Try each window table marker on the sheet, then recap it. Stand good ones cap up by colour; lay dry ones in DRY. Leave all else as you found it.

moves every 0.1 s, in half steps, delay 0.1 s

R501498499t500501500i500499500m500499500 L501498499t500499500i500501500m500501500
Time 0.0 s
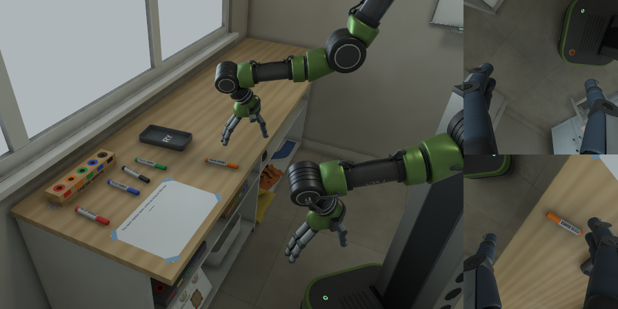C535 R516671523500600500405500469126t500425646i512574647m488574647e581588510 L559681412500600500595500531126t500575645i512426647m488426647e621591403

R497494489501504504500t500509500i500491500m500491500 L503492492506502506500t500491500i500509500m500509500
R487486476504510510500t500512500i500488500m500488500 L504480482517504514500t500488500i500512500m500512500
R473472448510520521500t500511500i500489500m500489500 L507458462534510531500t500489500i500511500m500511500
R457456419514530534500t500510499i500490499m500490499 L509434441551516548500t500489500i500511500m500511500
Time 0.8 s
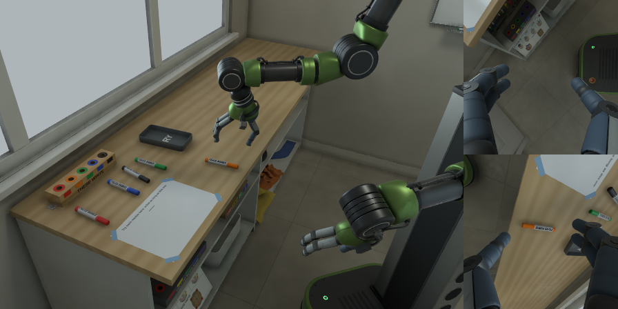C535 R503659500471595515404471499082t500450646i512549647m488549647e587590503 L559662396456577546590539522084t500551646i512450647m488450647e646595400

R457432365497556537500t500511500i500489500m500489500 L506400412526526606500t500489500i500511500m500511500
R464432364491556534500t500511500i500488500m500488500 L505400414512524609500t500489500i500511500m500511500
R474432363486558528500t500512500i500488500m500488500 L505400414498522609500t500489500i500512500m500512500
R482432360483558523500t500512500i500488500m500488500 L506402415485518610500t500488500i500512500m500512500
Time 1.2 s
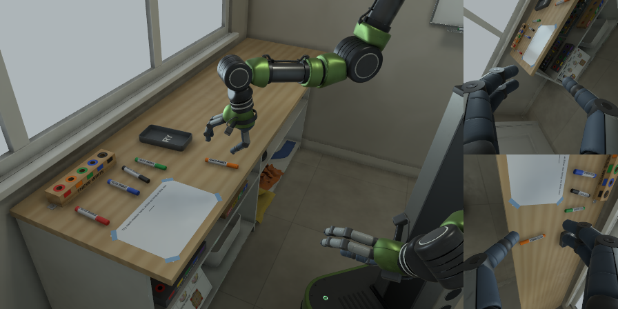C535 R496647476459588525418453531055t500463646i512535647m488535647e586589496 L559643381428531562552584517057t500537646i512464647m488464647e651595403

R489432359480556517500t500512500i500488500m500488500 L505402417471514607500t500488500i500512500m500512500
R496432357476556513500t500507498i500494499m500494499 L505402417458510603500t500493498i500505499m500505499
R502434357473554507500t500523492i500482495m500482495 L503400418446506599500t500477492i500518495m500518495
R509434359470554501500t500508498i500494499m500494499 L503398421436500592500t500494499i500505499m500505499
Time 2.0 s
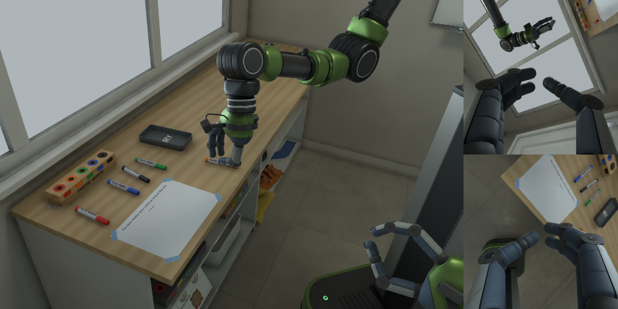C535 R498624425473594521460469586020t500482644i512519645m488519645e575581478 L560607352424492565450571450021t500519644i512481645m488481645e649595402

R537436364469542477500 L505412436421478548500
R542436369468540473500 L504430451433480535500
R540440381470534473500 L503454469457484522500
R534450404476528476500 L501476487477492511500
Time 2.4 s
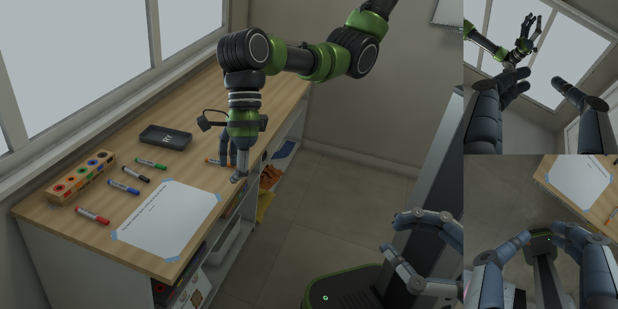C535 R505614400491599508479490597029t500476645i512523646m488523646e570574469 L560594341418500557445530422029t500524645i512478646m488478646e649595403

R526464435483520483500 L501490499
R516480465490510490500
R509490486493504496500
hold
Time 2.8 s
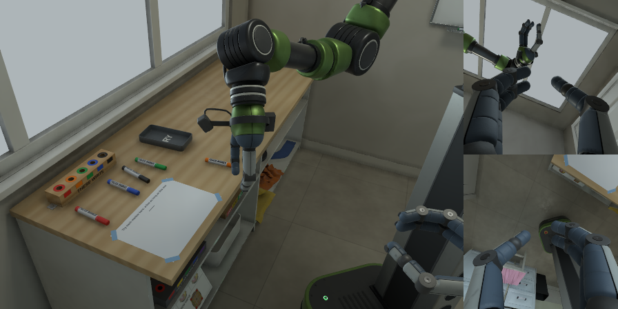C535 R508609391500600501488499599029t500476645i512523646m488523646e569571465 L560593341417501556446526420029t500524645i512478646m488478646e650595403

hold
R501498504500500500500
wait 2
L501498504
L503496506
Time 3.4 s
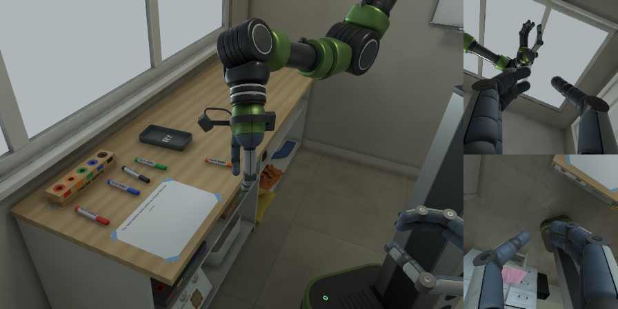C535 R508609391500600500488500599029t500476645i512523646m488523646e569572465 L560593341417500556446526420029t500524645i512478646m488478646e650595403

hold
hold
hold
hold
B502500497
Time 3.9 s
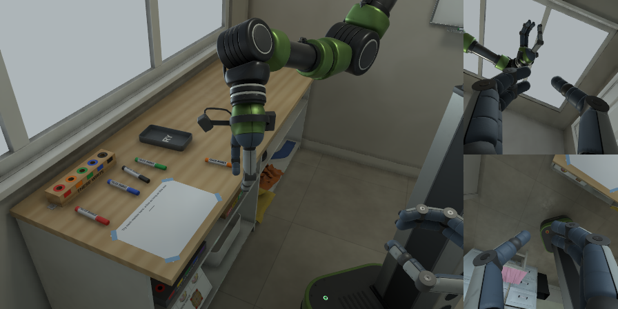C535 R508609391500600500488500599029t500476645i512523646m488523646e569572465 L560593341417500556446526420029t500524645i512478646m488478646e650595403

B508499490
B516498481
B524498471
L492502503500500500500 B531497462
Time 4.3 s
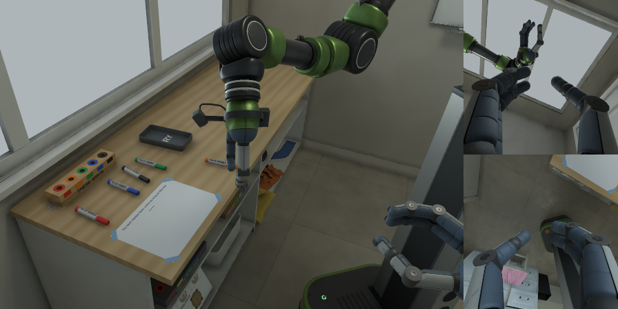C535 R502608396499600500492500600029t500476645i512523646m488523646e563571468 L552592344420500560442526422030t500524645i512478646m488478646e640595402

B537495454
B543494447
B547494441
B550493437
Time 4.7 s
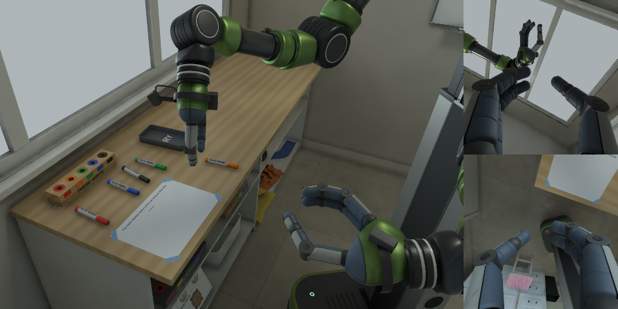C535 R476609416500600500507500600029t500476645i512523646m488523646e547571479 L517593357429500571432526432030t500524645i512478646m488478646e613595402

B553492434
B554492433
B554492432
B553492434
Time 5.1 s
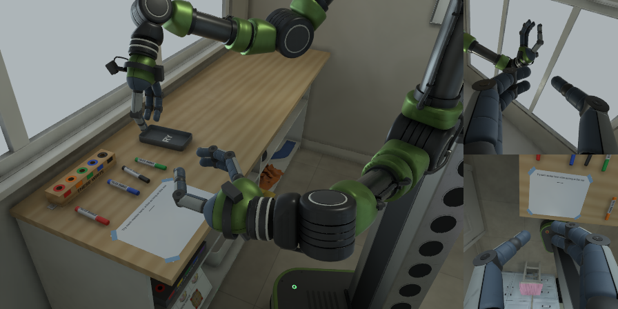C535 R447609449500600500527500596029t500476645i512523646m488523646e530572497 L476593383445500584419526447030t500524645i512478646m488478646e579595408

B551493436
B548494441
L507496501 B543494446
B537495453
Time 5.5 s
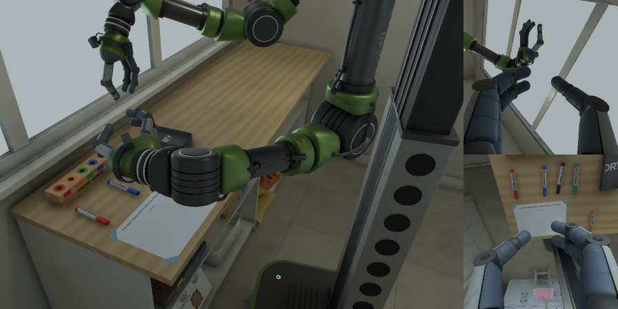C535 R427609485500600500544500590029t500476645i512523646m488523646e518572516 L442593415462500592411526463030t500524645i512478646m488478646e549595419

B531496460
B525498469
B518498478
B509499488
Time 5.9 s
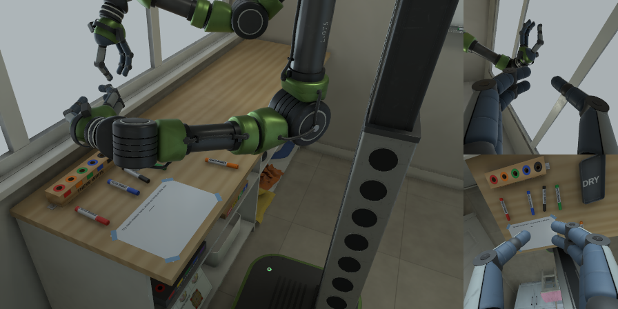C535 R418609508500600500554500584029t500476645i512523646m488523646e513572527 L426593437473500596407526474030t500524645i512478646m488478646e534595427

hold
hold
hold
hold
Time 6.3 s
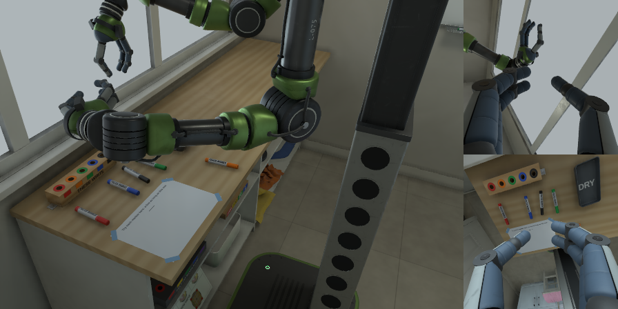C535 R418609510500600500555500583029t500476645i512523646m488523646e513572527 L425593439474500597407526475030t500524645i512478646m488478646e534595428

hold
hold
hold
hold
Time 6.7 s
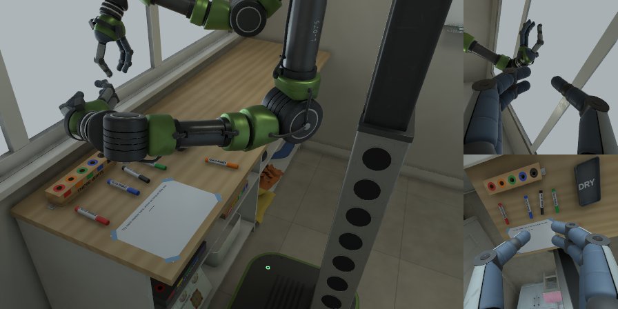C535 R418609511500600500555500583029t500476645i512523646m488523646e512571527 L424593439474500597407526475030t500524645i512478646m488478646e533595428

hold
hold
R504502501 L504502501
R501510501e496508501 L501508501e499510499
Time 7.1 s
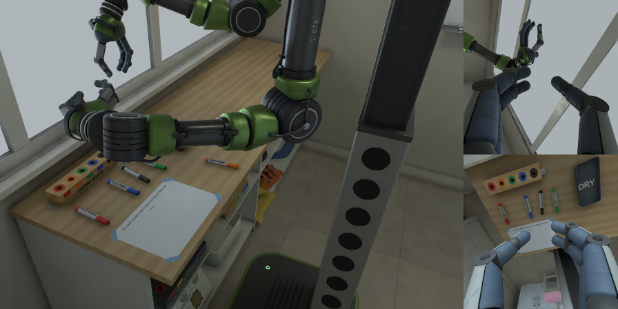C535 R418609510500600500555500583029t500476645i512523646m488523646e512572527 L425593439474500597407526475030t500524645i512478646m488478646e533595428

R500518503e496518501 L500518503e499520499
R501528501e497528500 L501528501e499532499
R503534503e497538500 L503536503e499540499
R504544501e499546501 L504544501e499546499
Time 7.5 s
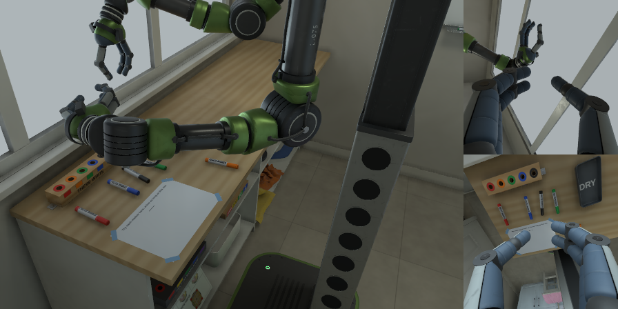C535 R418613511500600500555500583029t500476645i512523646m488523646e512576527 L425597439474500597407526475030t500524645i512478646m488478646e533599428

R504552501e499550501 L504552501e499550499
R504560501e500552500 L503560500e499552499
R503560500e500552500 L503560500e499552499
R503558500e500552500 L503556500e499552499
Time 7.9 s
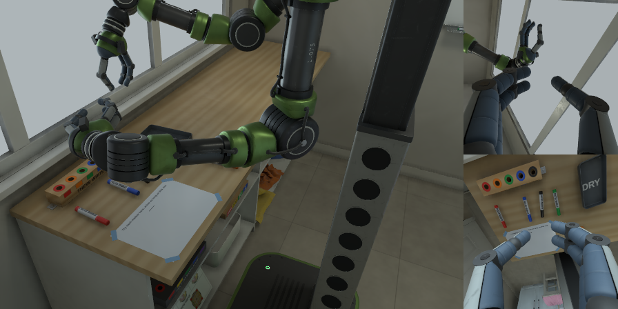C535 R418623511500600500555500583029t500476645i512523646m488523646e513585527 L425607439474500597407526475030t500524645i512478646m488478646e533608428

R503552500e499550501 L504552501e499552499
R504550501e499550501 L504550501e499552499
R503550503e499550501 L504550501e499552499
R503548503e497550500 L501546501e499552499
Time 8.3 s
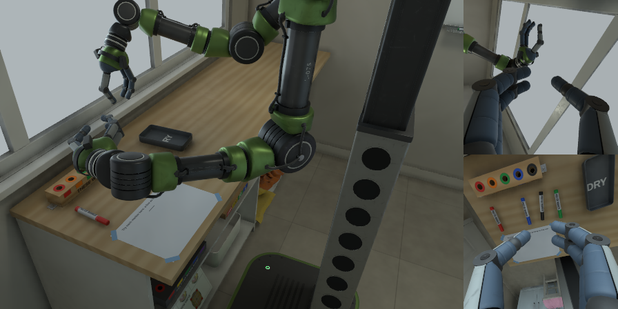C535 R418633510500600500555500583029t500476645i512523646m488523646e513595527 L425616439474500597407526475030t500524645i512478646m488478646e533617428

R501548501e497550500 L501548501e499552499
R503550500e497550500 L501550501e499552499
R503550500e497550500 L504550501e499552499
R503552500e499550501 L504550501e499552499
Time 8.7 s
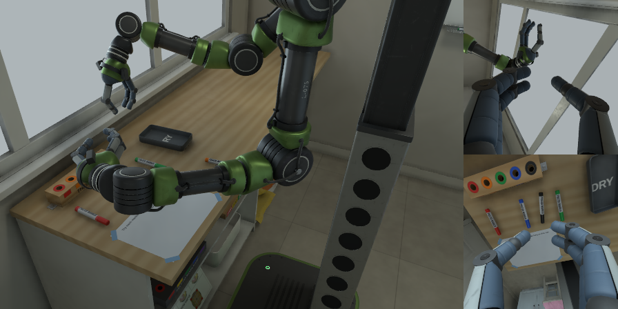C535 R418642511500600500555500583029t500476645i512523646m488523646e513604527 L425626439474500597407526475030t500524645i512478646m488478646e533627428

R503548500e497550500 L504548501e499552499
R504546501e497550500 L503548500e499552499
R503548503e499550501 L503550500e499552499
R503548503e499550501 L501548501e499552499
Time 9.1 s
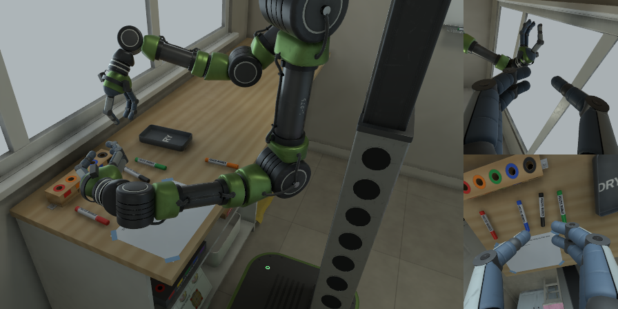C535 R418651510500600500555500583029t500476645i512523646m488523646e513613527 L425635439474500597407526475030t500524645i512478646m488478646e533636428

R501552501e497550500 L501550501e499552499
R503552500e497550500 L501552501e499552499
R503550500e497550500 L503550500e499552499
R503548500e499550501 L504548501e499552499
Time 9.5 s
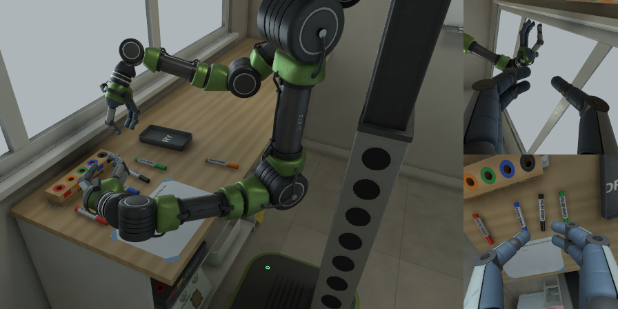C535 R418660511500600500555500583029t500476645i512523646m488523646e513622527 L425644439474500597407526475030t500524645i512478646m488478646e533645428

R503548500e499550501 L504548501e499552499
R501548501e499550501 L504548501e499552499
R503550503e499550501 L501550501e499552499
R503552503e499550501 L501550501e499552499
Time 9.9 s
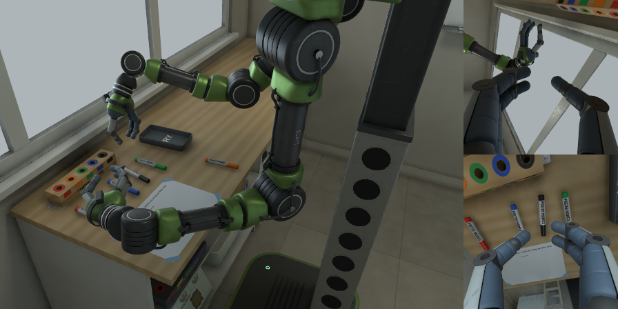C535 R418669510500600500555500583029t500476645i512523646m488523646e512631527 L425653439474500597407526475030t500524645i512478646m488478646e533654428

R504550501e499550501 L501550501e499552499
R503550500e499550501 L503550500e499552499
R503550500e497550500 L503550500e499552499
R503550500e497550500 L503550500e499552499
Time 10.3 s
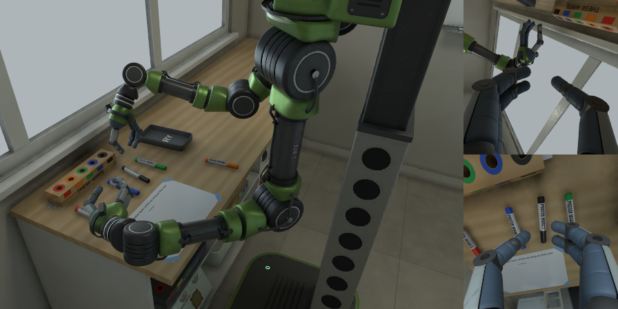C535 R418678511500600500555500583029t500476645i512523646m488523646e513641527 L425662439474500597407526475030t500524645i512478646m488478646e533663428

R501546501e497550500 L503546500e499552499
R501540501e497548500 L501540501e499552499
R501530501e496540501 L501530501e499544499
R503520500e497528500 L503520503e499530499
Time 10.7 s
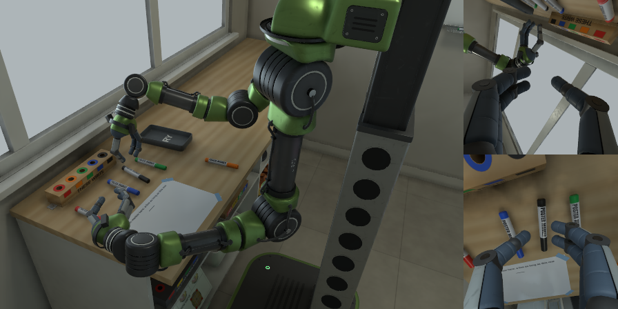C535 R418687511500600500555500583029t500476645i512523646m488523646e512649527 L425670439474500596407526475030t500524645i512478646m488478646e533672428

R503510500 L504510501e499516499
hold
hold
hold
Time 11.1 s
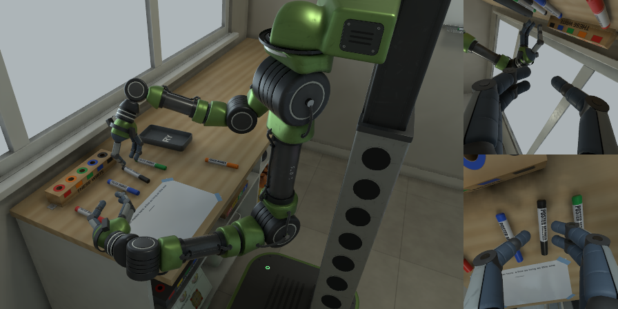C535 R418688511500600500555500583029t500476645i512523646m488523646e512651527 L425672439474500597407526475030t500524645i512478646m488478646e533674428

R503512503
R504526504500502500500
R506544506500504500500
R506554506
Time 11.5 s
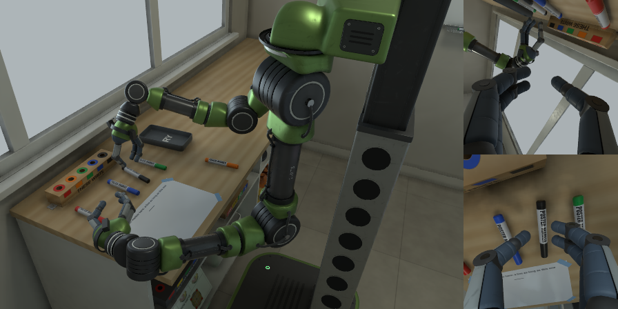C535 R418692511500600500556500583029t500476645i512523646m488523646e513652527 L425672439474500597407526475030t500524645i512478646m488478646e533674428

R504554504499504501500
R504546501t500504500i500497500m500497500
R504532501t500505500i500496500m500496500
R503518500t500505500
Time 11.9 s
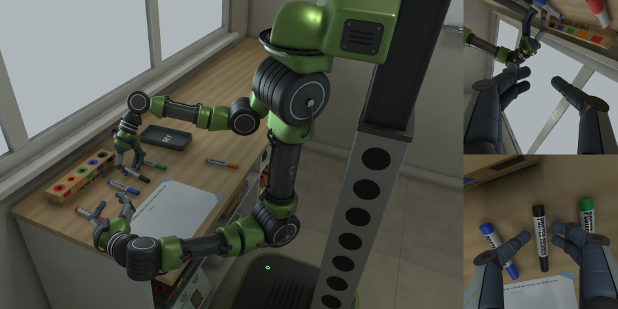C535 R419701511500600500558500582025t500479645i512521646m488521646e515653528 L425672439474500597407526475030t500524645i512478646m488478646e533674428

R501508501t500505500i500496500m500496500
Rt500505500i500496500m500496500
Ri500496500m500496500
Rt500505500i500496500m500496500
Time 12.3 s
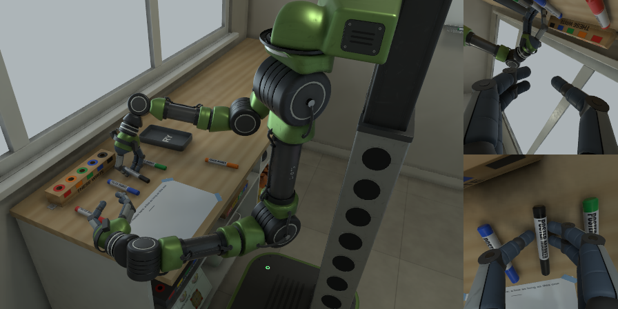C535 R418701511499600499558501582016t500483645i512517646m488517646e515653528 L425672439474500597407526475030t500524645i512478646m488478646e533674428

Rt500505500i500496500m500496500
Rt500499500i500496500m500499500
Rt500515493i500489496m500489496
Rt500531481i500476488m500476488
Rt500542467i500466479m500466479
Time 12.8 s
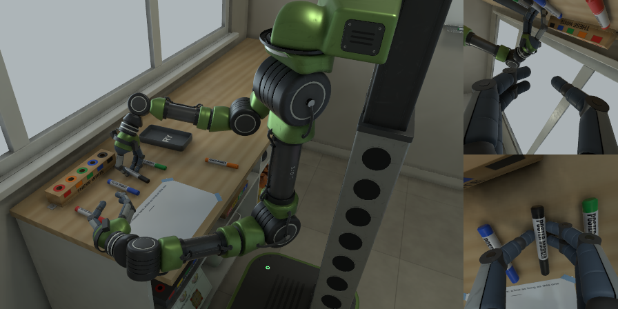C535 R418701511499600499558501582011t500486645i512514646m488514646e515653528 L425672439474500597407526475030t500524645i512478646m488478646e533674428

R503504500t500540469i500467480m500466480
Rt500539471
R504496499t500538472i500466480
R504486496500498503500t500538473
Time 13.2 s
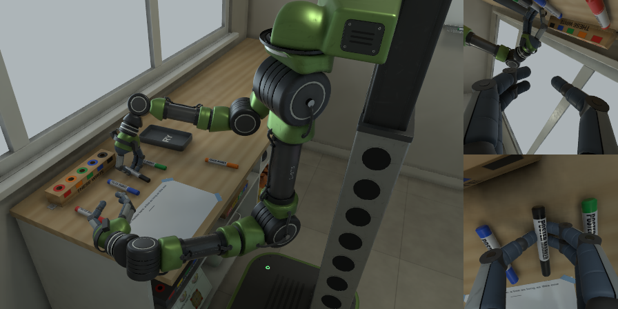C535 R418702511500600500558500582009t500488643i512514646m488514646e515653528 L425672439474500597407526475030t500524645i512478646m488478646e533674428

R504466479503492514500
R503444455506486528500
R506428424508476545500 L503498500
R508418397511468559500
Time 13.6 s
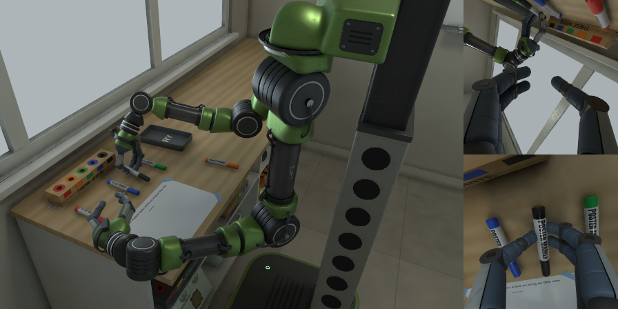C535 R418695506489599502553504585009t500488643i512514646m488514646e520657525 L425672439474500597407526475030t500524645i512478646m488478646e533674428

R509414381514462571500
R508412374514460576500
R506414373514458576500
R506414373514458579500
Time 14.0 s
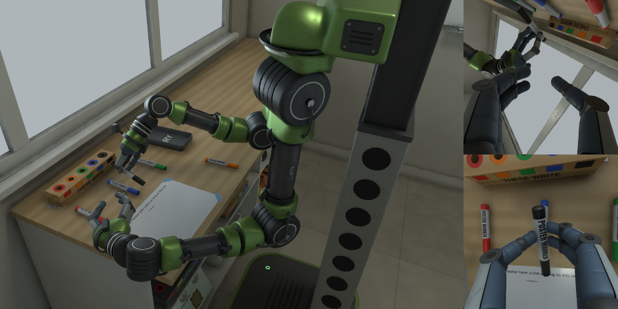C535 R418678483444583501524515596009t500488643i512514646m488514646e533664519 L425672439474500597407526475030t500524645i512478646m488478646e533674428

R506414373514458579500
R505416374512458578500
R503420381512460572500 L500492503
R503428393512464567500 L496484504500502500500
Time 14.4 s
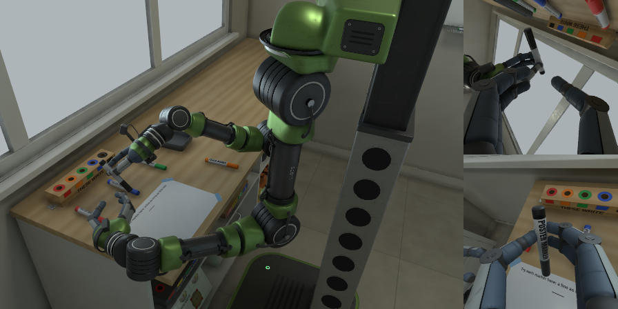C535 R418664463416553490496512599009t500488643i512514646m488514646e540667515 L425672439474500597407526475030t500524645i512478646m488478646e533674428

R502444419510472552500 L490482513500504500500t500496499i500504499m500504499
R502462448505482537500t500537474i500465479m500465479 L489486523500506500500t500499500i500501500m500501500
R502478473503490520500 L489494531t500493498i500505499m500505499
L491500534t500501501i500499501m500499501
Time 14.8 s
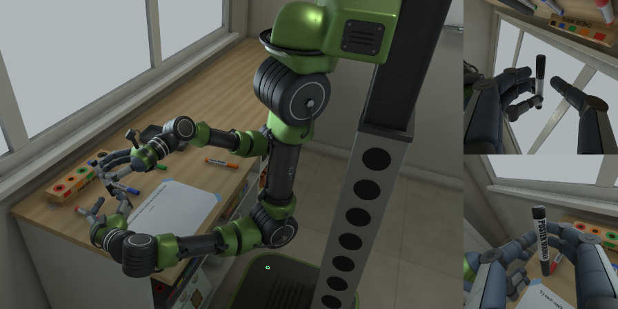C535 R418655448406527478478502597009t500488643i512514646m488514646e541667513 L422670442477500597406526477025t500521645i512480646m488480646e531674427

L496502527
L499500516
hold
L500498503i500499500m500499500
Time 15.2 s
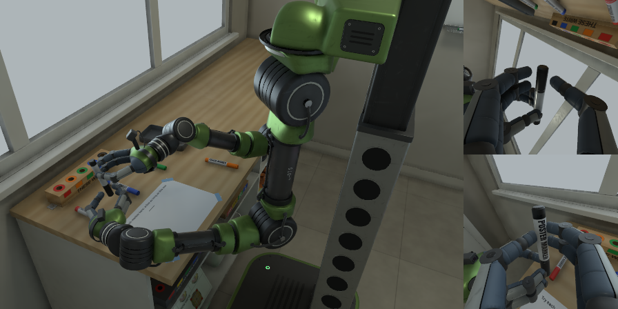C535 R418654448406526477477502597009t500488643i512514646m488514646e541667513 L422670446477500597406526478027t500523646i512479647m488479647e531674427

hold
hold
L504498501
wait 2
R504498501
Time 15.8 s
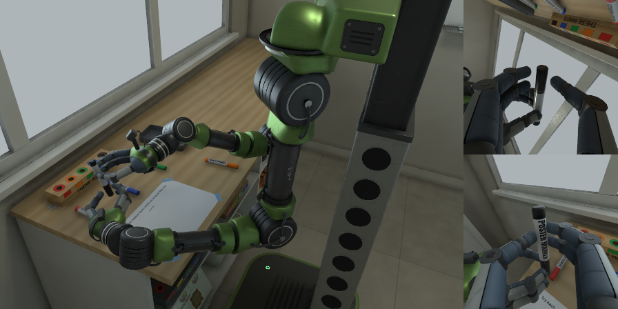C535 R418654448406526477477502597009t500488643i512514646m488514646e541667513 L421670446477500597406526477028t500523646i512478647m488478647e531674427

hold
hold
R504496501t500536475i500465478m500465478
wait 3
L501498504499500501500
L500498506t500496500i500505500m500505500
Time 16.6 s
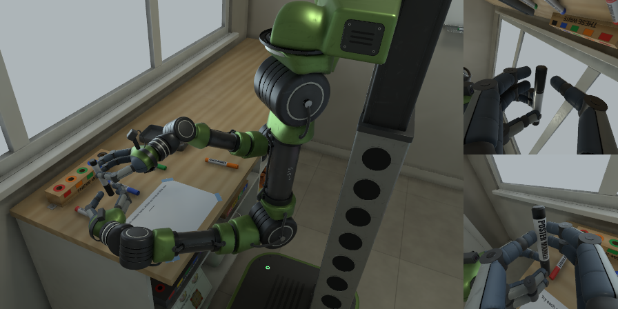C535 R418654448406526477477502597009t500488643i512514646m488514646e541667513 L421670446477500597406526477028t500523646i512478647m488478647e531674427

L500498508t500495500i500506500m500506500
L500498508499500501500t500495500
L500498508t500495500i500506500m500506500
Lt500495500i500506500m500506500
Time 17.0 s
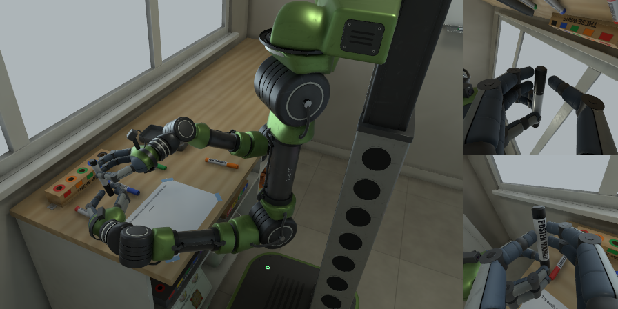C535 R418654448406526477477502597009t500488643i512514646m488514646e541667513 L421670447477500597406525477018t500518646i512483647m488483647e531674427

Lt500495500i500506500m500506500
Lt500491496i500507497m500507497
Lt500474486i500521490m500521490
R503494500t500536477m500464478 Lt500461472i500532481m500532481
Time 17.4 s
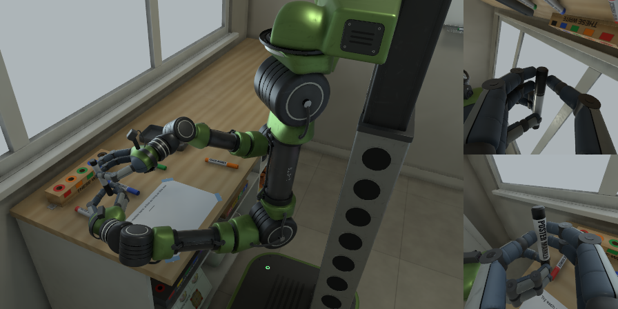C535 R418654448406526477477501597009t500488643i512514646m488514646e541667513 L421670447477501597406525477012t500515646i512486647m488486647e531674427

R500486500 Lt500459468i500536478m500536478
R497476500 Li500537477m500537477
R493464499 L503500500t500461470
R490452499 Lt500461471
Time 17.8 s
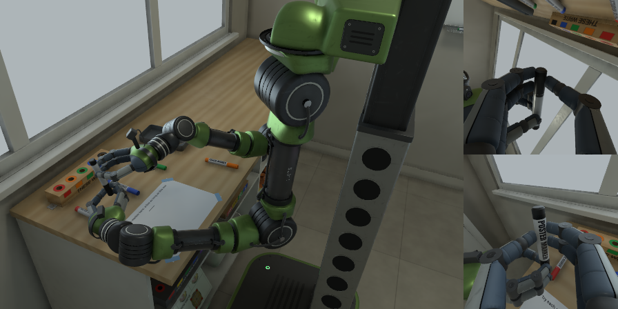C535 R418653448406526477477502597009t500488643i512514646m488514646e540666512 L421670447477500597406525477009t500512643i512486647m488486647e531674427

R490452499
R492458500
R494468500
R497476500
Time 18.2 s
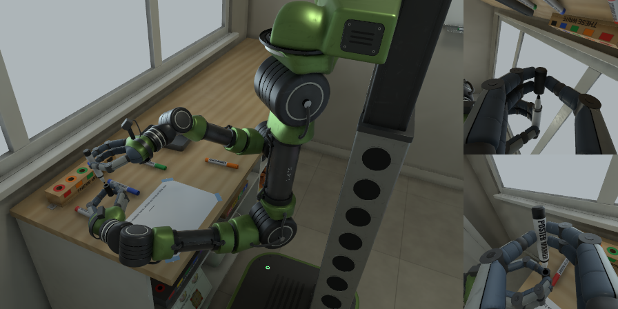C535 R416644447406526477477502597009t500488643i512514646m488514646e536664511 L421670447477501597406525477009t500512643i512486647m488486647e531674427

hold
hold
hold
R514498509
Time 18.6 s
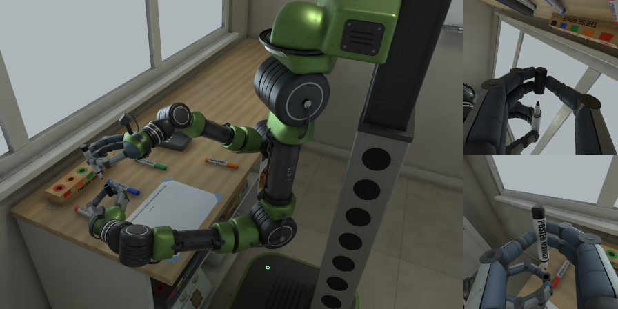C535 R415642447406526477477502597009t500488643i512514646m488514646e535664510 L421670447477501597406525477009t500512643i512486647m488486647e531674427

R528498514
R552502527
R573506537
R592520547i500465477m500464477 Lt500462472i500538476m500538476
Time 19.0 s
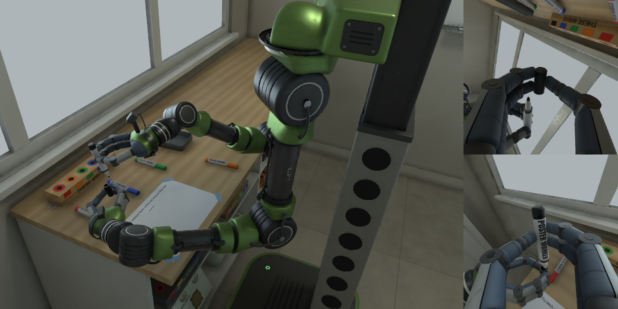C535 R423643451406526477477502597009t500488643i512514646m488514646e541667514 L421670447477501597406525477009t500512643i512486647m488486647e531674427

R599536551
R593564549
R578594541
R555622527
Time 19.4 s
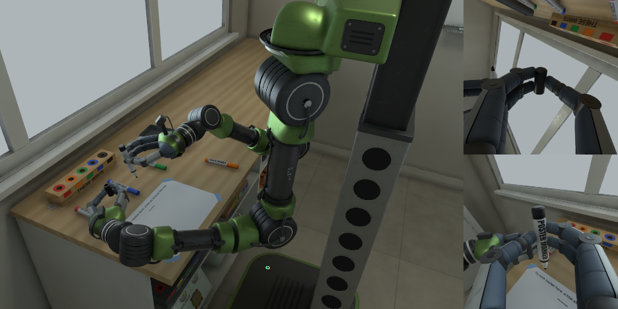C535 R438653460406526477477502597009t500487643i512513645m488514645e559673522 L421670447477501597406525477009t500512643i512486647m488486647e531674427

R534638517
R517642509
R508632506
R503604503
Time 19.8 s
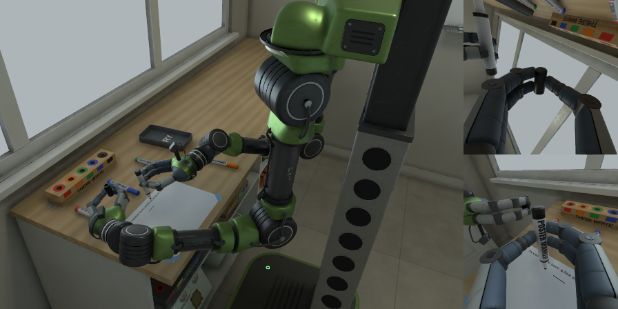C535 R442677462406526477477502597009t500487643i512513645m488514645e569674526 L421670447477501597406525477009t500512643i512486647m488486647e531674427

R504572501
R503540503
R506518506
R507506513
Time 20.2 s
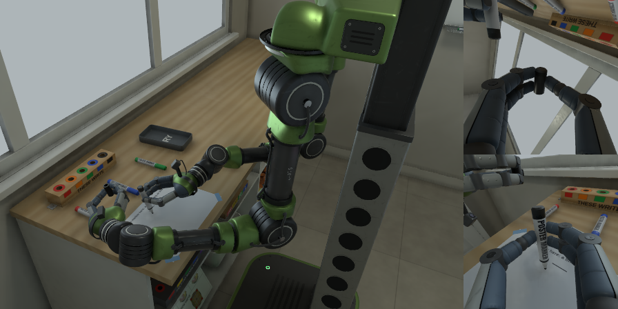C535 R443687462406525477477502597009t500487643i512513645m488514645e570674527 L421670447477501597406525477009t500512643i512486647m488486647e531674427

R511504520
R514502526 Lt500462473
R517502528
R517502531
